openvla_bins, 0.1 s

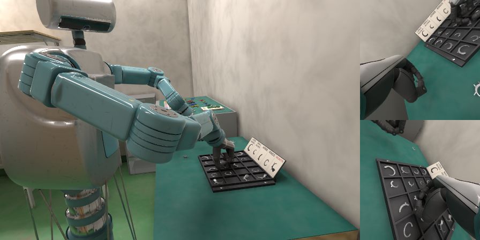R 162 174 775, 8 97 23, 76 -21 62, 0, tips 18 36 106, 19 55 108, 7 45 63. L 99 101 999, 8 97 24, -100 7 6, 0, tips 18 -38 106, 19 -53 108, 7 -44 67. Base. Camera 372, -8 -97 -23

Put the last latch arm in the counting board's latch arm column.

126 123 122 128 128 128 22 128 128 128 128 129 128 128 127 130 137 130 115 128 137 130 0 128 128 128 128 128 128 128 128 128 128 128 128
